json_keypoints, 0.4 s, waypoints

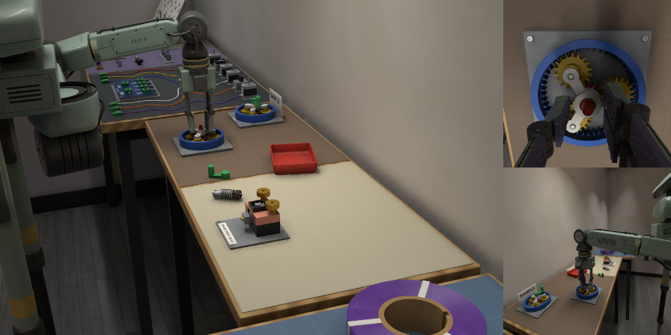R 546 316 58, 0 0 -100, 100 0 0, 31. Base. Camera 248 -1211 592, 25 89 -39, 96 -29 -4
{"arm": {"points": [546.2, 316.2, 178.2, 520.6, 315.7, 58.2, 571.7, 315.6, 58.1]}, "base": [0.0, 0.0, 0.000]}

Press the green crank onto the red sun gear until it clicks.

{"arm": {"points": [541.2, 287.9, 221.6, 517.0, 289.2, 100.0, 578.7, 295.8, 103.7]}, "base": [-0.2, -0.1, 0.000]}
